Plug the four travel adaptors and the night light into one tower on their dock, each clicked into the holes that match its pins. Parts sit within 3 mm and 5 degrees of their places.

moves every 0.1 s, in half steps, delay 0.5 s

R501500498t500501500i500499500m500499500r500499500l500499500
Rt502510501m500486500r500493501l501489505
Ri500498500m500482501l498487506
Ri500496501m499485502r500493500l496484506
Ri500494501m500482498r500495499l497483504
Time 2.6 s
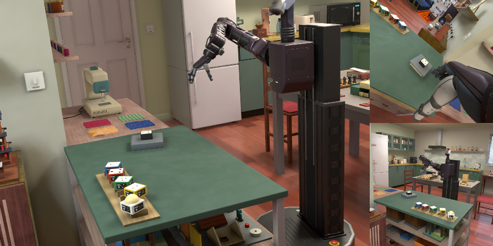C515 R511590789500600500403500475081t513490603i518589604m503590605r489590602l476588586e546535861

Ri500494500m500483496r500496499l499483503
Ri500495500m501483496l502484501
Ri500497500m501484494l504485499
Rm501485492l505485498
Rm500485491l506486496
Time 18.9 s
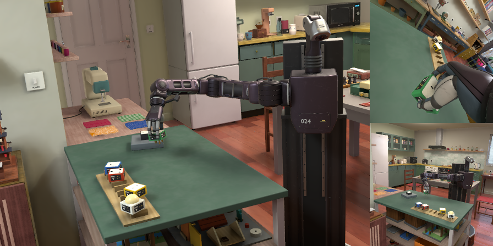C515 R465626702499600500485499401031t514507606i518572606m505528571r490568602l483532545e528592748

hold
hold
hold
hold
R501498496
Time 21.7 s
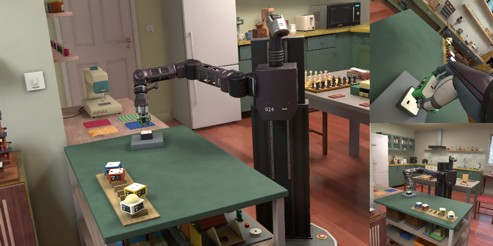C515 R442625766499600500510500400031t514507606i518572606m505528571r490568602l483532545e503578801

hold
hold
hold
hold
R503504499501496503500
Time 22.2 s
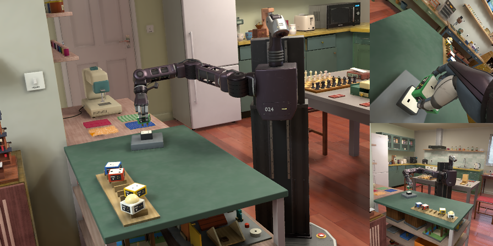C515 R443625766499600500510500400031t514507606i518572606m505528571r490568602l483532545e503578801

R504510500502492507500e502496501
R507516503502486511500e507490503
R509520504503484514500
R509518505503484514500
R507514503503488510500
R504508501
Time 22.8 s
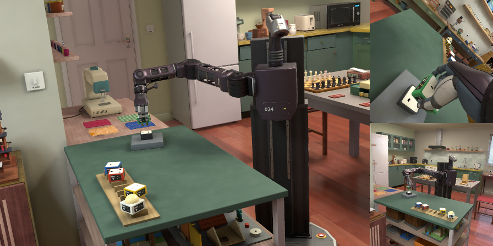C515 R443626766498600500511500401031t514507606i518572606m505528571r490568602l483532545e503578802

R503502497501498503500
hold
hold
R501498498
R501502498
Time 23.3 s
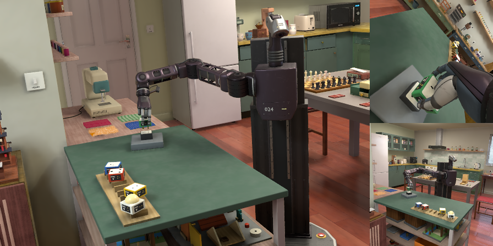C515 R444630768488599501523504403031t514507606i518572606m505528571r490568602l483532545e505578803

R501510498498500499500
R501516498
R501516498
R501514498
R503512499
R503508499
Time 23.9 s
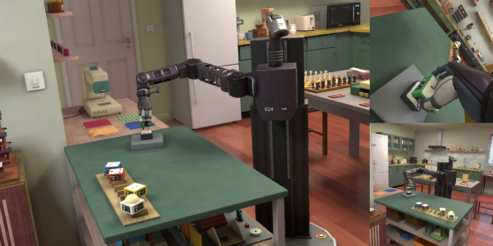C515 R444631767487599501523504403031t514507606i518572606m505528571r490568602l483532545e505579803

hold
hold
R501506498
R501512498
R501516498
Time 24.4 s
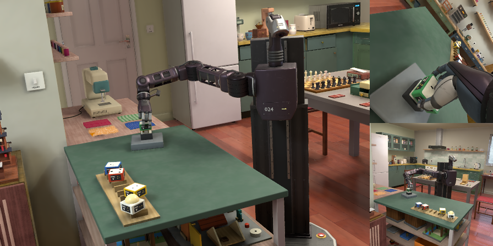C515 R444634768488599501523503403031t514507606i518572606m505528571r490568602l483532545e505581804

R501520498
R501524498
R501522498
R501524498
R498528499
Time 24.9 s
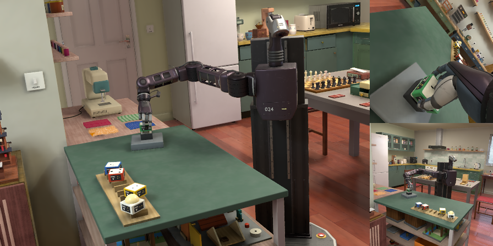C515 R444636767487599500523503403031t514507606i518572606m505528571r490568601l483532545e505582804

R498530499r500499501
R498532499m500501502r500499501
R499526502r499498501
Rr499498501
Rr499499501
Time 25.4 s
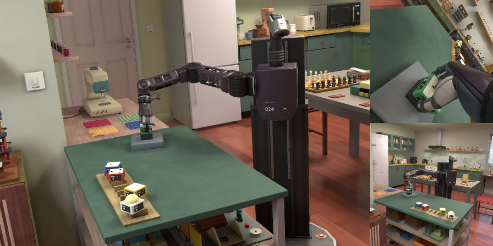C515 R444639767487599500523503403031t513506605i517572606m505528569r490567601l483532545e504584803

hold
hold
R499516502
R499510502
R499502502
R499498502r501501499
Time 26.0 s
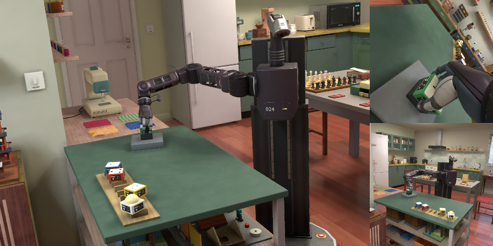C515 R444640767487599500523503403032t513505605i518571606m505528566r489568603l483532545e504584803

R500498500i500495500m500500501r502503499
Ri500494500r502503499
Rt499508500r502501499
Rr500498499
Rr499497500
Rt499496500i500505500r499507500
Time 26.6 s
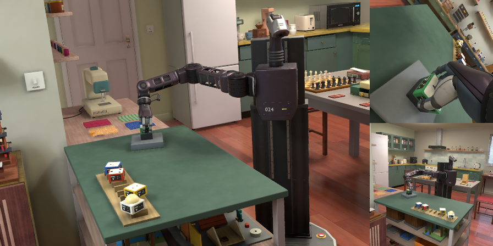C515 R444640767487599501523504403031t514507606i518573606m505528568r489570603l483532545e504584803

Rt499494500i500506499r499506500
Rt499494500i500507499r499507500
Rt500497500r500505500
Rt500502500i500500501r500503500
Ri500498501
Rt501503500
hold
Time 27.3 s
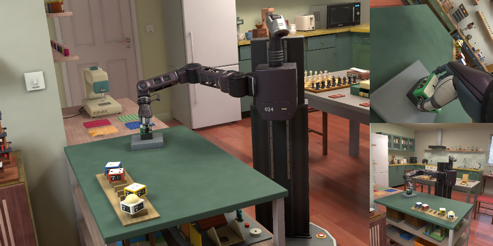C515 R444640767488599501523504403038t513502606i518578606m505528568r489576602l483532545e504584804

hold
Rt500501500
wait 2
R501484498e495488496
R501466498
R497440490500504500500
R490426477500508500500t499497499i500501499
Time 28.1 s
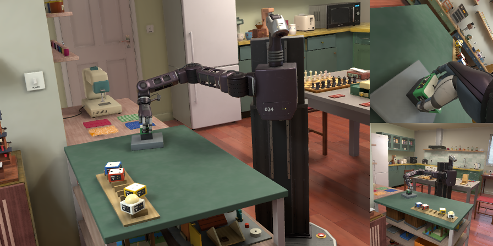C515 R444640767488599501523503403035t514505606i518578606m505528568r489579602l483532545e504584804

R467436446498518499500
R448462418494530498500t499496499
R434488399493538497500e449492450
R433502397494540498500t500498500e446496445
R436506394494540498500e447494439
R439508393494540498500t500499500
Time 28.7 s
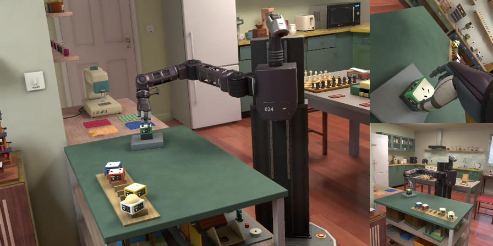C515 R442628765488599501519503402036t513504605i518578606m505528568r489579602l483532545e503577801

R443508392494542498500
R446508391494544498500
R452508391494544500500
R460508392496542500500
R468508393496542499500
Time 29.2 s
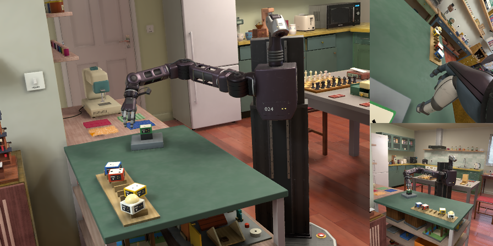C515 R426626741491600500488499401040t513501605i518579605m505528568r489579602l483532545e490575787

R474508396496544499500
R481508394494544498500
R489508395494542498500
R499508397496542499500
R507508400497544497500
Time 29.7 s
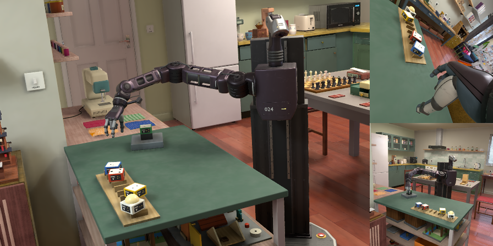C515 R414628715493600499454496411040t513501605i518579605m505528568r489579602l483532545e481576771

R512506402497544497500
R516506403496544499500
R525506402496544499500
R531506403497542497500
R538506403499542497500
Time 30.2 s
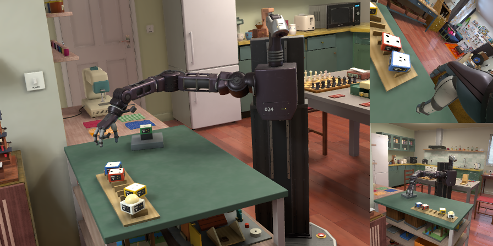C515 R411630689496600498425495434040t513501605i518579605m505528568r489579602l483532545e475589754

R541508405499542497500
R541510411499540497500e529494398
R539514423499534497500e527478414
R527516448500524500500e520480437
R516520470500514500500
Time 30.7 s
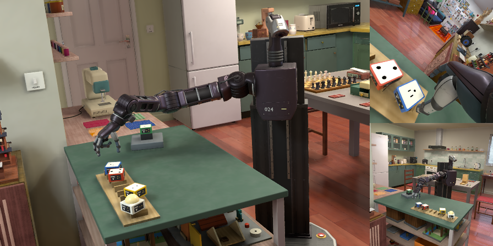C515 R416632665499600496406498465040t513501605i518579605m505528568r489579602l483532545e477604728

R506516490
R505508498498502499500
hold
R503496503500500500500
hold
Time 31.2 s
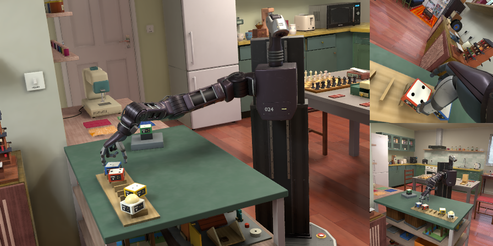C515 R425636647500600495400500493040t513501605i518579605m505528568r489579602l483532545e483602708

R502498501
hold
hold
R500510500
R499522497
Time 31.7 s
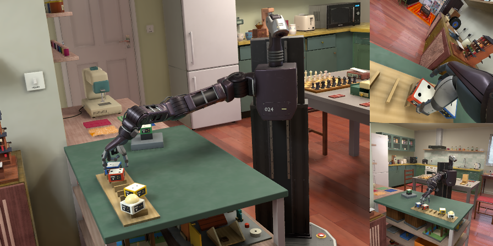C515 R425637646500600495400500495040t513501605i518579605m505528568r489579602l483532545e483603708

R499536497
R501540498
R503536499
R502530501
R502516501
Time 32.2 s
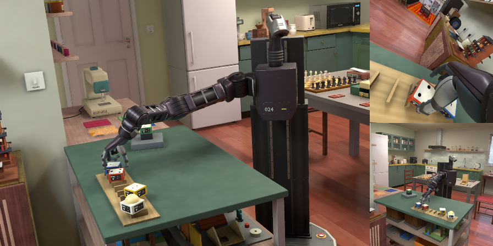C515 R425639646500600495400500495040t513501605i518579605m505528568r489579602l483532545e484603707

hold
hold
Rt501508501i500493501r500493500
Rt501509501
Ri500493501r500493500
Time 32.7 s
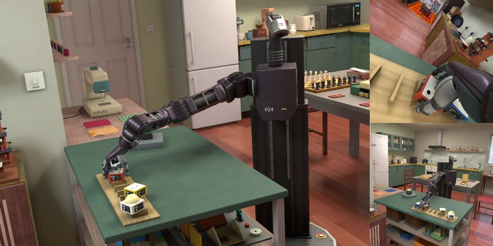C515 R424647645500600495400500495040t513501605i518579605m505528568r489579602l483532545e485606706

Rt500505500i500496500r500495500
Rt499505500
Rr500496500
Rt499504500i500498500r500496501
Ri500497500
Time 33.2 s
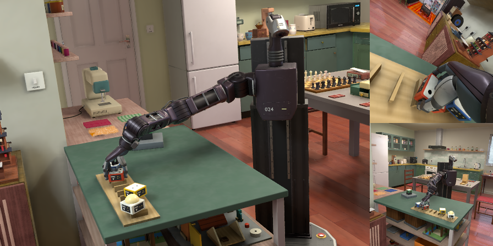C515 R424647645500600495400500495032t513506605i518572606m505528567r490573602l483532545e485606706

Rr500495500
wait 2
R504488501
R503470503
R502442507r500499500
R501422515r501498499e485466516
R499416540e469450552
R497428569r501497499e457438588
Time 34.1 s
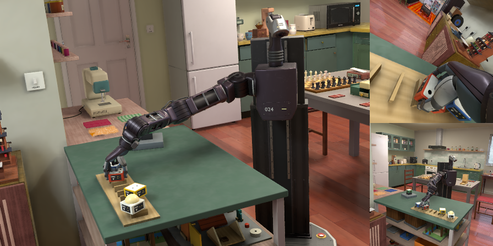C515 R424647645500600495400500495032t513505605i518571606m505528567r489570602l483532545e485606706

R494456598r501496500e457448616
R495478612501498498500r500495500e467466624
R497490617e478482622
R497490617
R497488617498498499500
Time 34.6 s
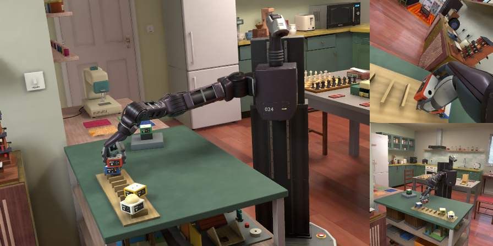C515 R424631652499600495400499495032t513505605i518571606m505528568r490570602l483532545e479597716

R499488618
R501488618
R502488617
R503488615503498499500
R505490614
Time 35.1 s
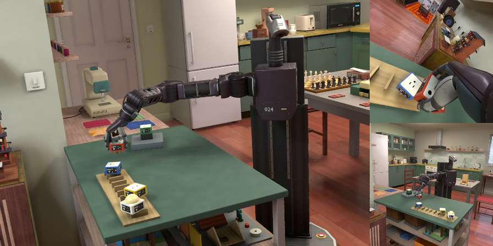C515 R422627679500600495400500493032t513505605i518571606m505528568r490570602l483532545e474591746

R508490612500498500500
R512490614500498500500
R518488614
R526488611
R533490607
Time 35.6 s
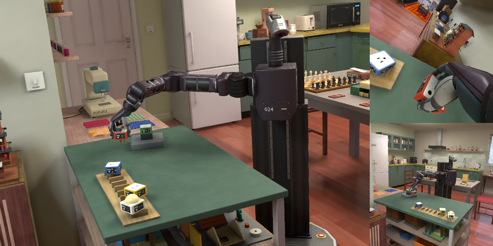C515 R423625708500600495400500492032t513505605i518571606m505528568r490570602l483532545e480584772

R540490608500498500500
R547490604e578508575
R552490599e577518566
R551496590501498498500e576518558
R547502578e567510543
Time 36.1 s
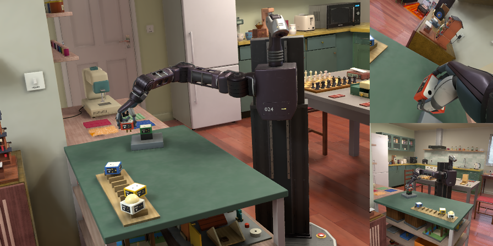C515 R427623736500600495400499491032t513505605i518571606m505528568r490570602l483532545e494579793

R533510554
R519516529
R509514510
R504506501
hold
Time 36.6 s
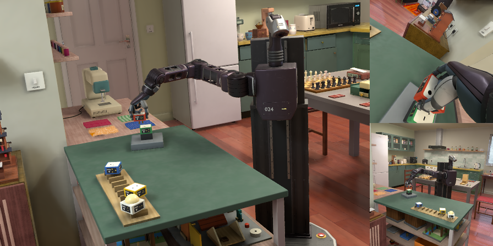C515 R439622760500600494401500489032t513505605i518571606m505528568r489570602l483532545e514581809

hold
R501506496504500500500
R501512496
R501516496504498500500
R501514498
R501512498
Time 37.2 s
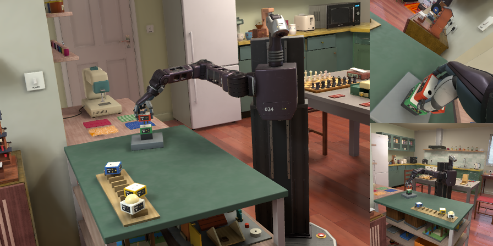C515 R441624765500600494401500489032t513505605i518571606m505528568r489570602l483532545e518582812

R501510496
R501506496
hold
hold
R503508499
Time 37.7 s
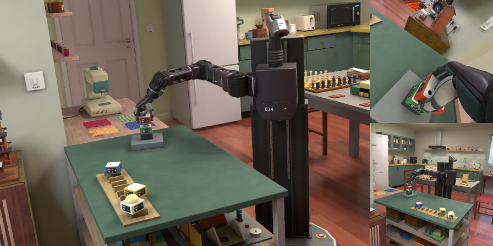C515 R441628765501600497401500488032t513505605i518571606m505528568r490570602l483532545e517583811

R503514499
R503518499r500499500
R501522498
R501524498
R503524499i500499500
R503528499t499505500
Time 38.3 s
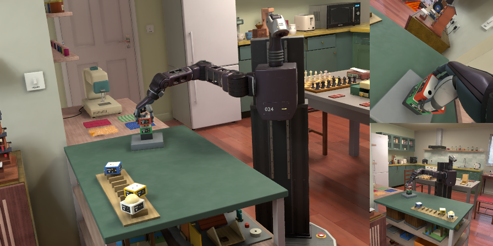C515 R441629764501600497401500488032t513505605i518571606m505528567r490569602l483532545e517583811

R500532500i500498500r500498500
R500528500
R503524499r500499500
hold
Ri500498500
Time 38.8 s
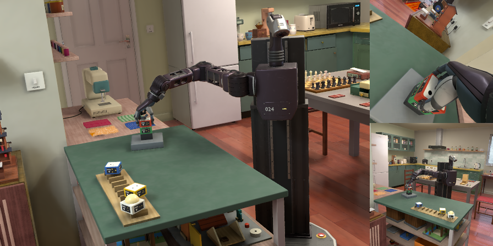C515 R441631764500600497401499488032t513504605i518570606m505528565r489570602l483532545e517585811

hold
R503520499
R503514499m500501503
R503506499
R503500499
R503496499
hold
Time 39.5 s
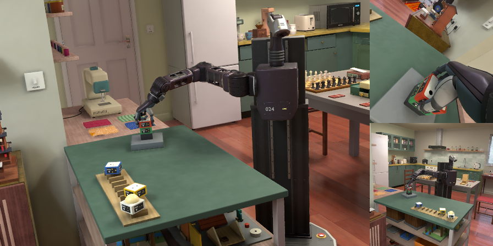C515 R441633764499600497401499488032t513504605i518570606m506528564r489569602l483532545e516585811

hold
Ri500497500
Rr501497500
Rt500497500i500505500m500501500r500505500
Rt499495500i500507500m500501500r501507500
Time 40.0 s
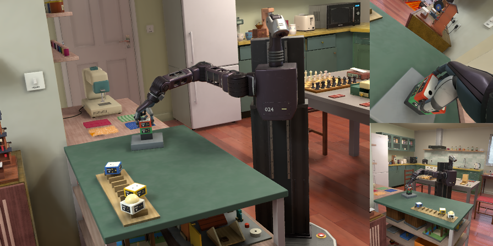C515 R441632764501600497401501488032t513505605i518570606m506528566r489570602l483532545e517584811

Rt499494500m500500501
Rt499497500i500506499m500499500r500507500
Rr499504500
Rt500502500i500501500r499502500
hold
Ri500499500
Rt500500499
hold
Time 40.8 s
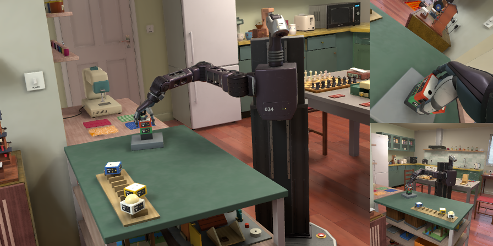C515 R441632764501600497401500488041t512499605i518578606m506528566r490578602l483532545e517584811

hold
Rt500499500
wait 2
R501486498
R501470496
R502446490499498502500e497486497
R498432478499492502500
R491446447501480503500
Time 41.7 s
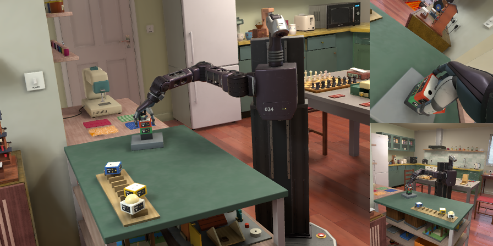C515 R441632764501600497401500488040t512500604i518578605m506528566r489579602l483532545e517584811

R484472419503468503500
R481496400503460503500
R479508400500460504500
R481514400500460504500
R481516400500460504500e441518453
